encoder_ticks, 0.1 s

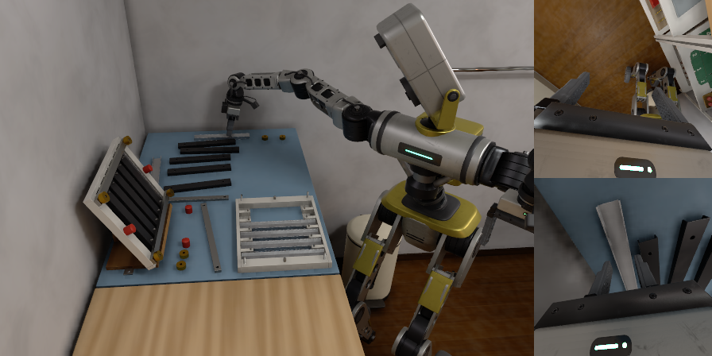R joints 74 114 -101 40 -59 70 145, 22 -812 36, 14 -14 -98, 70 72 0, 40. L joints 125 75 -91 124 117 -111 50, 300 300 222, 0 0 -100, -7 -100 0, 110. Torso joints 327. Base. Camera 1129 361 818, -64 -56 -53, -66 75 0
2887,3349,902,2503,1375,2840,3700,40,3471,2899,1015,3455,3381,780,2619,110,327,0,0,2048

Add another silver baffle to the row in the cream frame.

2916,3340,853,2497,1387,2819,3694,40,3471,2899,1015,3455,3381,780,2619,110,327,0,0,2048
